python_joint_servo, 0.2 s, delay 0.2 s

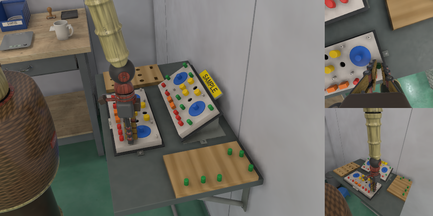R joints -10 23 51 97 -1 9 17, 449 74 57, 0 0 -100, -9 -100 0, 13. Torso joints 430. Base. Camera 547 -825 848, 2 80 -60, 100 -6 -4
arm.servo_j([-0.175, 0.397, 0.894, 1.692, -0.022, 0.155, 0.288])
arm.gripper.move(0.013)
torso.move(0.430)
base.move(0.000, 0.000, 0.000)

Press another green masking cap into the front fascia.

arm.servo_j([-0.174, 0.394, 0.891, 1.694, -0.012, 0.164, 0.275])
arm.gripper.move(0.023)
